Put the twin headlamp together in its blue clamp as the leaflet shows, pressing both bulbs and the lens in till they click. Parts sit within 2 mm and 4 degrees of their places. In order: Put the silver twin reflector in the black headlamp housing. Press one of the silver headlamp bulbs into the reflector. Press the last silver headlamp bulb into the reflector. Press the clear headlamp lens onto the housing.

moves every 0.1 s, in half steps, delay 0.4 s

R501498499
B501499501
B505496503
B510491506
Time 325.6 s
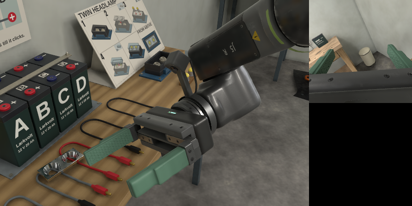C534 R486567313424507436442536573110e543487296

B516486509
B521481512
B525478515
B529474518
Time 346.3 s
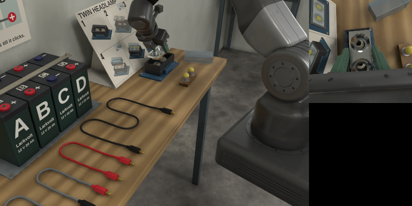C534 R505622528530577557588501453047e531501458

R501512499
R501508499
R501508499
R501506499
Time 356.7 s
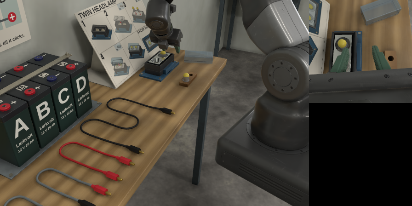C534 R519623520523577559593500463048e538494454

R527514454499498499500
R515508475
hold
hold
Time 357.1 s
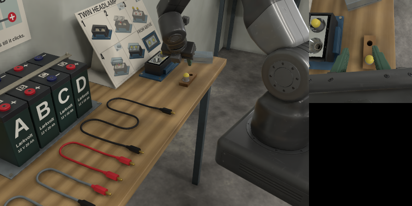C534 R528627503521577560594500466048e537491450

hold
R502510504500500500494
R505522510
R503530511
R502532507
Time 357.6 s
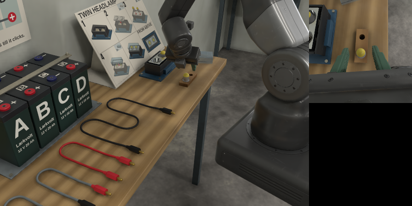C534 R529628500522578559594500466048e537491449

R502528504
R503522500
hold
R501502499
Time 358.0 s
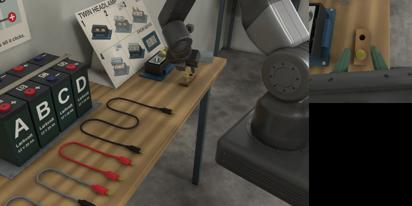C534 R530632502522578559594499466042e535495453

hold
hold
R500498500500500500470
hold
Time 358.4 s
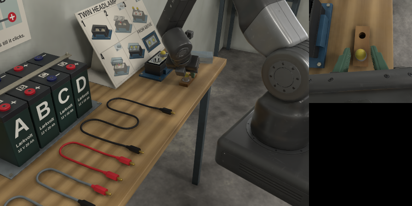C534 R530637503522578559594500466042e532499456

hold
hold
hold
hold
hold
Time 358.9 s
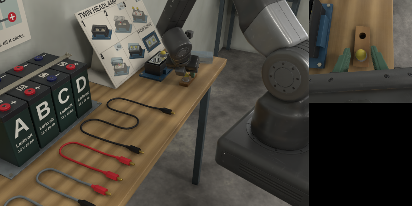C534 R530637503522578559594499466042e532499456

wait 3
R500482497
R500462497
R496444502
R488436510
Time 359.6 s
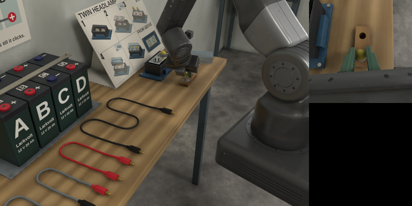C534 R530637503522578559594499466022e532499456

R468440525
R449452540
R435472549
R428490553
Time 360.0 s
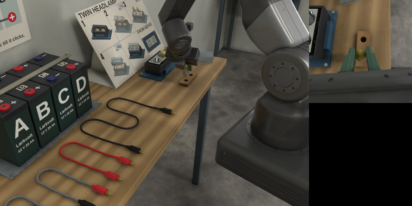C534 R529629504522578559594500466022e536493452

R425502556
R428506556
R442508544
R459508530
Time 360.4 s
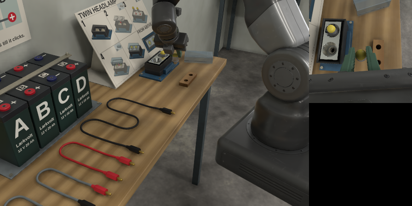C534 R516620514522578559594499466022e538492450

R481504515
hold
R501498499
hold
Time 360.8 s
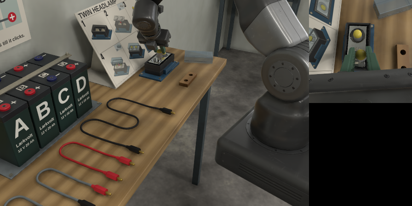C534 R504622524522578559594499466022e533497455

R501500499
R501510499
R501520499
R499522499
R499518499
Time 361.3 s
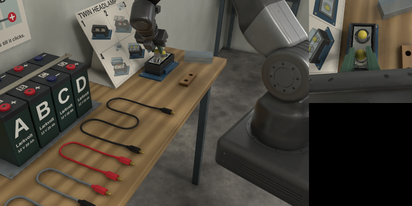C534 R502622525522578559594500466022e531499456

R501514499
R501514499
R501516499
R501518499
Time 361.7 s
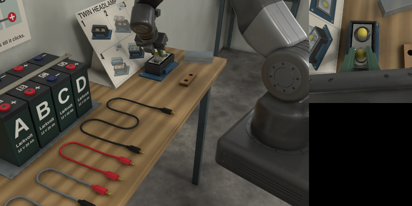C534 R502627525522578559594499466022e529502458

R501516499
R501522499
R501522499
R501518499
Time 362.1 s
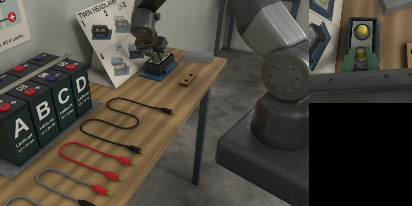C534 R502630525522578559594500466022e528504459

R501504499
R501492499
R501488499
hold
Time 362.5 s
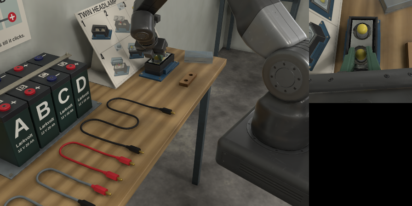C534 R502630525522577560594500466022e527504459

R501488499501500499500
hold
hold
R501492499
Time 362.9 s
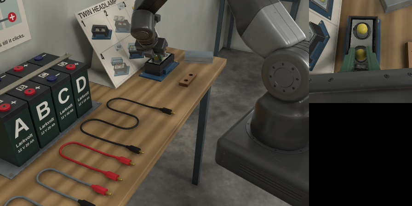C534 R502630525521578559594500466022e528504459

R501496499503500500518
R501498499
R501498499501500499500
hold
R500500497
hold
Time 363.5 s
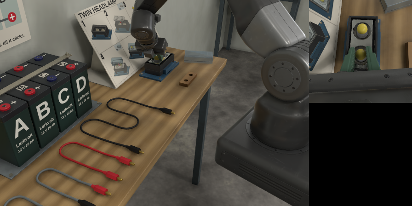C534 R502630525521578559594500466022e528504459

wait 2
R501478499
R501456499500496500500
R503450503504484501500
R507460507509472503500
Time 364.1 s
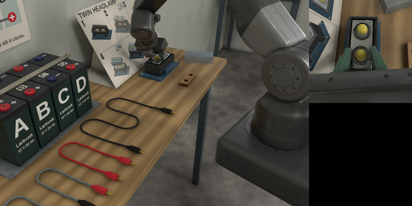C534 R502630525522577560594499466040e528504459

R517472514507464501500
R526480519506462500500
R533492523504462501500
R536504523503462500500
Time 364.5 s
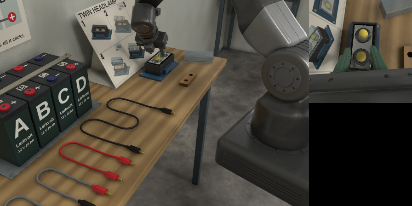C534 R502623526518577561596500471040e531499456

R539508523503462500500
R538510521501464499540
R538510521500464500540
R538510521500462500540
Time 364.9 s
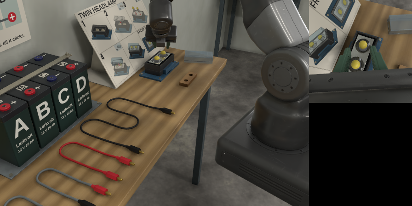C534 R508619530497574568600502502040e542494456

R539508523501462501540
R539508523501462501531
R539510520500462500500
R537510519500464500500
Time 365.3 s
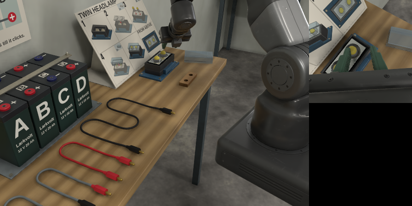C534 R516622535479573565596501530050e551494462

R537510519500464500500
R537508519500464500500
R537508516500462500500
R537508516501462501500
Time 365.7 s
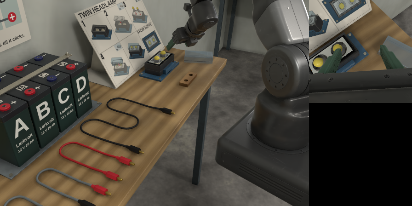C534 R524624540463573558585501553086e557496466

R537508516500462500500
R536508514501464499500
R536508514501464499500
R536508514500462497500
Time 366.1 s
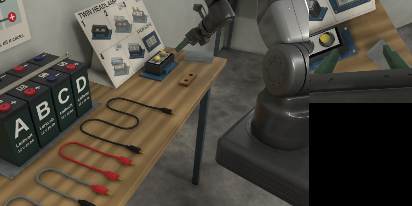C534 R532626544449573545567501574092e566500473

R536510514500462494500
R533508512501464496500
R527506509500472497500
R520504505500480497500
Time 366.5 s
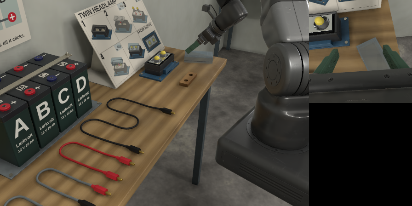C534 R540629547438573530544501590092e573505480

R509500503500490497500
R503500500
hold
hold
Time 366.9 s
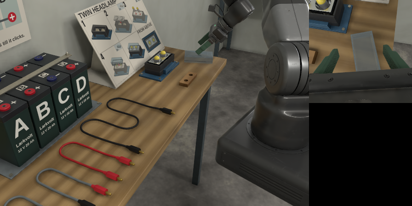C534 R548631550435575512518500598092e577513486

R492510503500496500488
R485524508500494500500
R486534506
R493536502501498501500
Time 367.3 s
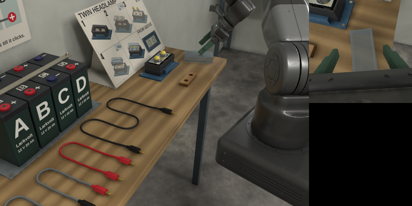C534 R548631551435576510515500599092e577513486

R496532499
R499524499
R499510499
hold
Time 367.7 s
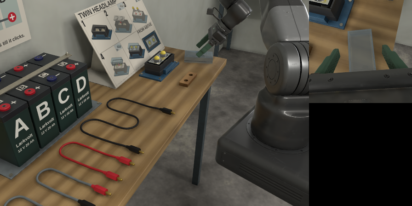C534 R546636552435576507512501599080e576518489

hold
R501498499500500500467
hold
hold
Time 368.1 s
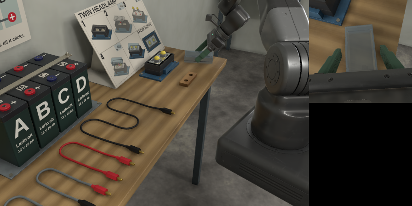C534 R545641552435575508511500599080e576521492

R500498497
hold
hold
hold
hold
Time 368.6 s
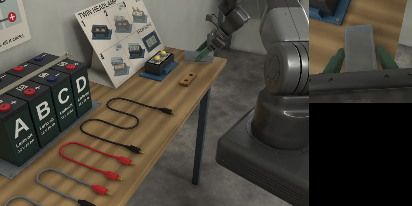C534 R545642553435575507511500599058e576522492

R500480497500504500500
R499464499501512501500
R499458501504522501500
R499460501506532503500
R496460502504536504500
R494462500504536504500
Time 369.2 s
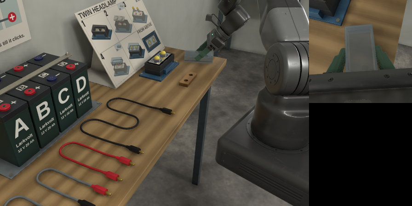C534 R545640552435575508513500599057e576520491

R493462499506536503500
R490462496506536503500
R486462495504536504500
R483466492504538504500
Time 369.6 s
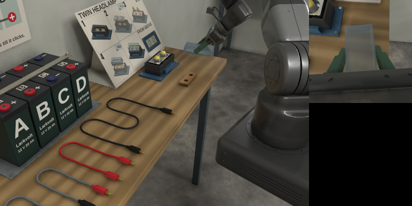C534 R545632553437574524534498594057e576511485

R478468488503538503500
R474470484503536503500
R470476483500536503500
R468482481500536503500
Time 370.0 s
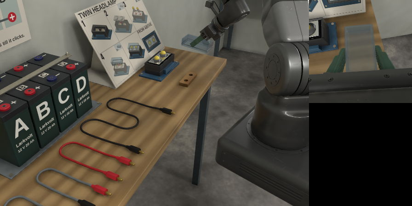C534 R542623553446570546561496579057e572501475

R464486480500538503500
R464492477499538501500
R464494477499536501500
R464496477499536501500
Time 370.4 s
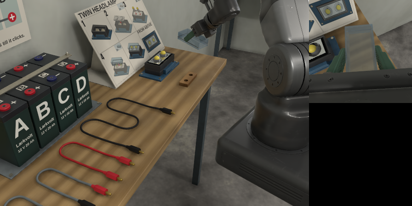C534 R537619551457569558578496562057e567496469

R464498474499538501500
R464500474497536500500
R464500474497536500500
R465502476497536503500
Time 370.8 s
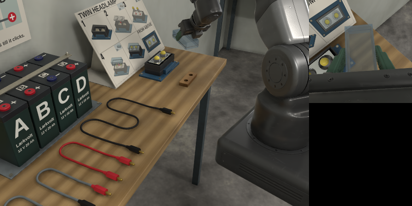C534 R529617547474569567593498538057e558493464

R464502474497536503500
R467500474497536500500
R467500474497538500500
R467502474496538502500
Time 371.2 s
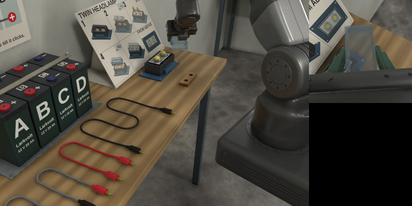C534 R520617542496570571600499507057e547494460

R467506474494536503500
R470504477494534503500
R475504480496528502500
R482504484497520500500
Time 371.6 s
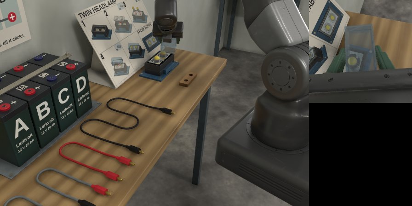C534 R513618537515572568598500479057e538497458

R493502490499512501500
hold
hold
hold
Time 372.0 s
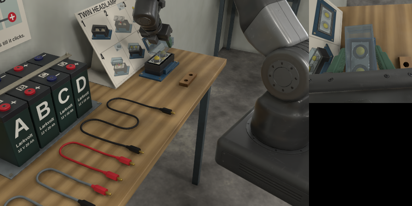C534 R507619533527575561591500459057e533500458

R500512500
R500528500
R500530500
R501524499
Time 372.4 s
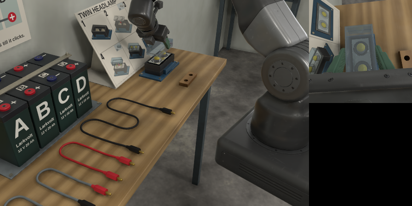C534 R506619532530575559589500454057e532501458

R503518497
R500516497
R500512497
R500510497
